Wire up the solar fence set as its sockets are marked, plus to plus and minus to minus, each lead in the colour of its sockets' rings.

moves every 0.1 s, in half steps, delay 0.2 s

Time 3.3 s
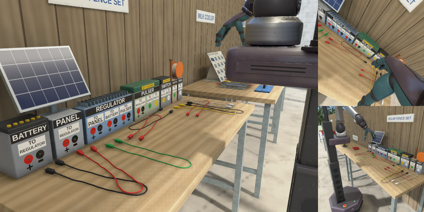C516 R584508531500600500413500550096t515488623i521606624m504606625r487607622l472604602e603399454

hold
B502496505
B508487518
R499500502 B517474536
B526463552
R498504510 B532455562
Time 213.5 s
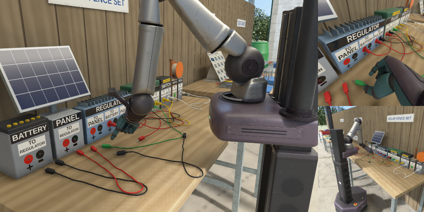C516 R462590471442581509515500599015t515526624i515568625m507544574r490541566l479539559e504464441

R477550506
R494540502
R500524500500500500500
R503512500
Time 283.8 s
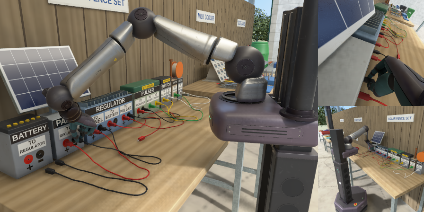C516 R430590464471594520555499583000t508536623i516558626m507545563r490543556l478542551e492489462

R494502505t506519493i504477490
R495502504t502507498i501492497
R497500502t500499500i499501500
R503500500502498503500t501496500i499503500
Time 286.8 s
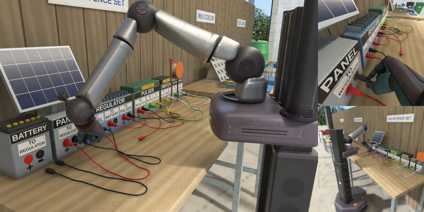C516 R435591460451582529550500586000t515539624i516554626m506544572r490541564l479539558e493485457

Rt503518492i505476489m500500497r500500497l500500498
Rt502513495i503480492m500500497r500500497l500500498
Rt501507498i502486495r500501498l500501498
Rt501504499i501489496m501500500r499501500l500501500
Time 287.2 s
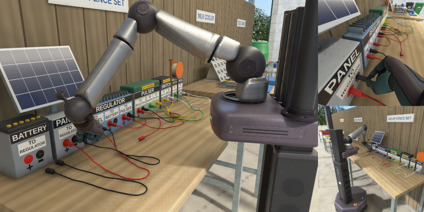C516 R434590461451582529551500586000t515541623i516554626m506544568r490541561l479539555e492485457

R476502511t501504499i501489497m500500502
R487502506t501500500i501494498m500500503r500500502l500500502
R495502504t501492501i500504499m500500505r500501503l500500503
R503502500t501487501i499511499m500500506r500500504l500500503
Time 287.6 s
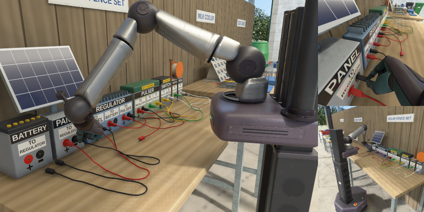C516 R434590461451582529551500586000t514541623i516555626m507544567r490541560l479540554e492485457

R508500497t501486501i499512499r500500503
R513496494t500492500i499511499r500500502l500500502
R519490492500498500500t500497500i500504500r500500502
R523482490l500499501
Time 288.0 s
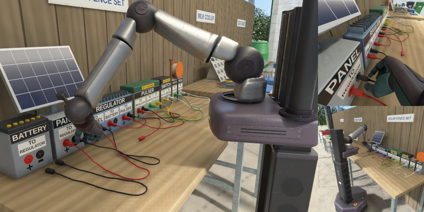C516 R434591461450582529550500586010t515529624i515564625m506544574r490541564l478540557e492484457

R523478484i500498500r500499501
R526468459500496500500
R525462432501492502500l501499501
R507468405501490502500
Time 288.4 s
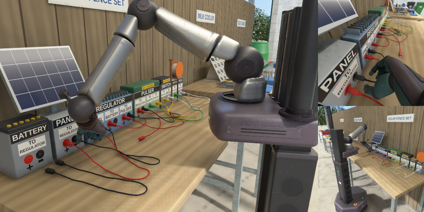C516 R437588459450582528550500587015t515526624i515568625m506544574r490541566l478540559e494482456

R484484396501490502500
R463504389498490501500
R455518392498490501500
R459526403498490501500
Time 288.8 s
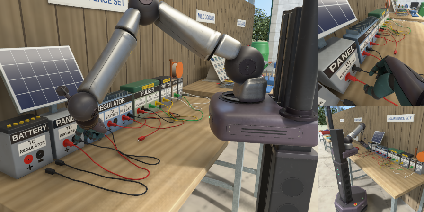C516 R439584447448581527546500589015t515526624i515567625m506544574r490540566l479539560e494479449

R464528419501492502500
R474522441501494502500
R485516461
R492508481
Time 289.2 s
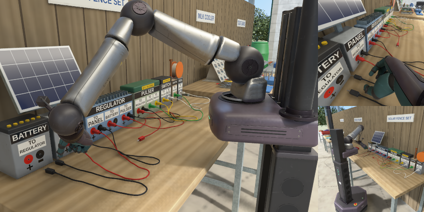C516 R431587429447581523541500591015t515526624i515567625m506544574r490540566l479539560e490488439

hold
hold
hold
R488504507
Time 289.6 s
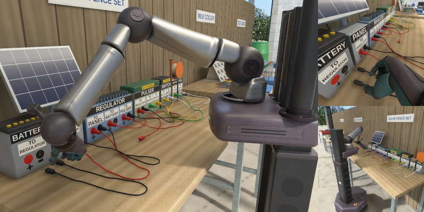C516 R428590422446581523539500592015t515526624i515567625m506544574r490540566l479539560e489491434

R474510513499502498500
R457526519
R450540524498504497500
R461548518
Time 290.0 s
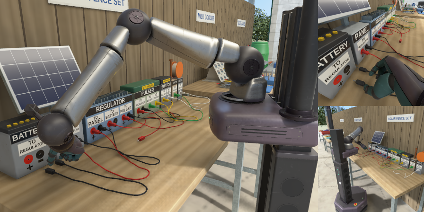C516 R425591423446581523539500592015t515526624i515567625m506544574r490540566l479539560e488493435

R479548512
R494538505
R500524503
hold
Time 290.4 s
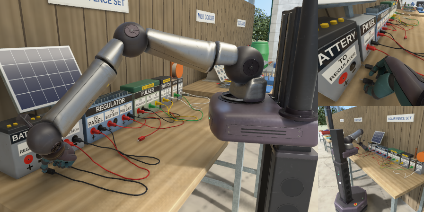C516 R419598426448582523541500591015t515526624i515567625m506544574r490540566l479539560e486501434

hold
hold
R503498500t500505500i500496500
hold
Rt500505500i500496500
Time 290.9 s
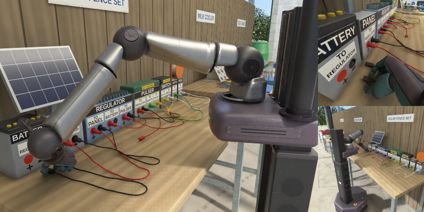C516 R419601426448582523541500591014t515526624i515567625m506544574r490540566l479539560e485504434

Rt500504500i500496500
Rt500504500i500496500
Rt500504500i501496500
Rt500504500i501496500
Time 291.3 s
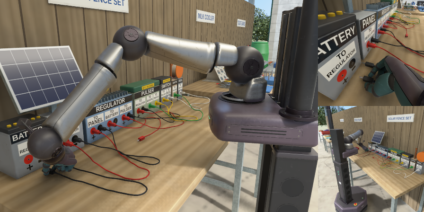C516 R419601426448582523541500591006t515532624i515562625m506544574r490540566l479539560e485504433

Rt500503499i500497499
Rt500510496i501490496m500500498r500500498l500501498
Rt502518493i503483493m500500497r500500497l501500497
Rt502519493i503482493m500500497r500500497l501500497
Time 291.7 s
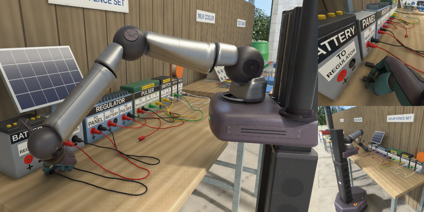C516 R419601426448582523541500591003t515534625i516560625m506544574r490540566l479539560e485504433

R501486502500504500500m500500497r500500497l501500497
R501472502500508500500m500500497r500500497
R504448505500516500500m500500497r500500497l500500498
R506436511500522500500m500500497r500500497l500500498
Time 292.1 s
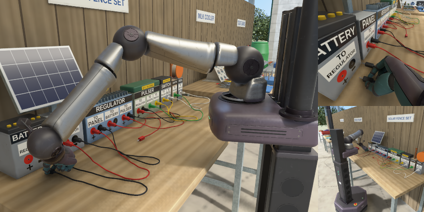C516 R419600426448582524542500591001t515535624i516559625m507544570r490540562l479539556e485504433

R500446516500520500500
R492468519m500500497r500501497l500501498
R490488516
Rm500500497
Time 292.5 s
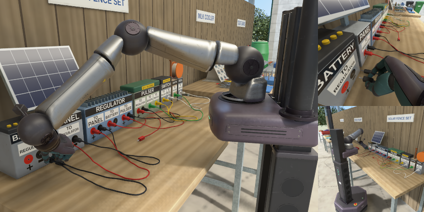C516 R419592427450582529551500586001t515535624i516559625m507544567r490540559l479539554e486500434

Rr499501499l500501499
hold
hold
R495498504499502498500m500501499r500502499l500501499
R489498506498504497500
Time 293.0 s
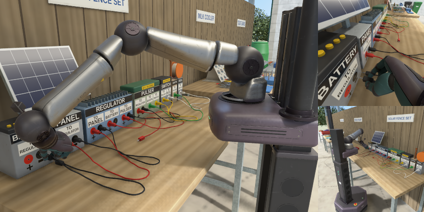C516 R418591429451582530552500585001t515535624i516559625m507544564r490542557l478541551e486500435

R486498508
R486498508
R489496509
R491496507
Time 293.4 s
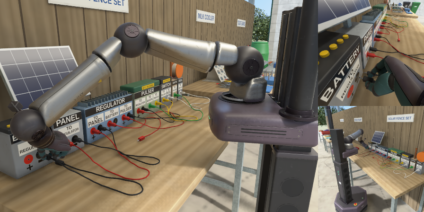C516 R416591430453583530554500584002t515535624i516559625m507545563r490543556l478542551e486502435

R497498505
hold
hold
R497498505t504524490i504477490
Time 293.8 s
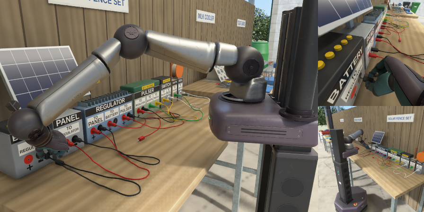C516 R414591430453583530554500584002t515535624i516559625m507545563r490543556l478542551e485503435

R492498506t505526489i505476489
R486496508t504526489i504475488
R485496510
R483498511
R483496511
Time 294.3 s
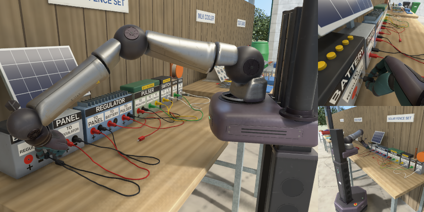C516 R413591431453583530554500584001t515536624i516559625m507545563r490543556l478542551e485503434

R479496512
R479496512
R482498512t508524490
hold
